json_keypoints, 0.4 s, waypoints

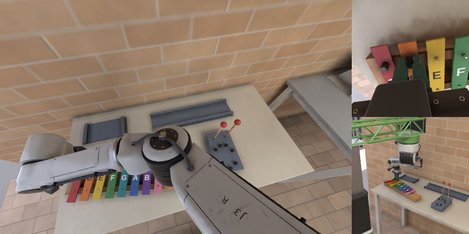R 596 549 850, 0 0 -100, 6 -100 0, 12. Base. Camera 509 199 1423, 51 3 -86, 5 -100 0
{"arm": {"points": [596.3, 549.5, 969.6, 595.0, 565.7, 849.6, 596.9, 533.2, 849.6]}, "base": [0.0, 0.0, 0.000]}

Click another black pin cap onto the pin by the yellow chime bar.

{"arm": {"points": [596.7, 548.9, 974.1, 595.0, 572.8, 854.1, 597.8, 525.4, 854.1]}, "base": [0.0, -0.7, 0.000]}
